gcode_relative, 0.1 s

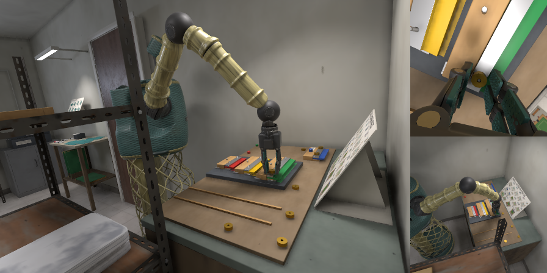R 673 -576 81, 0 0 -100, 95 -31 0, 32. Camera 562 -1425 404, -17 97 -19, 98 15 -12

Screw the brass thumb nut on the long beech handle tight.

G91 G1 X0.0 Y0.0 Z0.0 A0.0 B0.0 C-5.9 S31.6
